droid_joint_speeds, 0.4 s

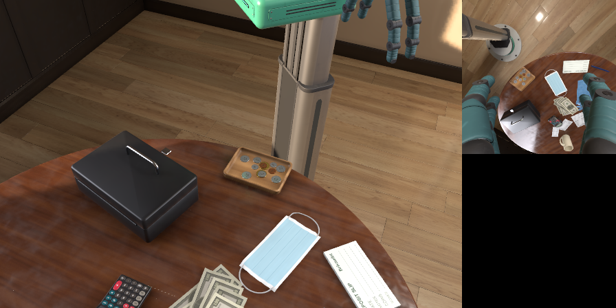R joints -89 26 96 0 58 -1, 64 479 423, 0 0 -100, 0 100 0, 126, tips 18 -74 147, 18 74 147, -18 74 147, -18 -74 147. Torso joints 931. Camera 557 1055 821, -25 -67 -70, -94 35 0

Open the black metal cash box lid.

[0.09, -0.05, 0.19, 0.01, -0.19, 0.00, 0.00, 0.000, 0.000, 0.000, 0.000, 0.000, 0.000, 0.000, 0.000, 0.000, 0.000, 0.000, 0.000, 0.000]
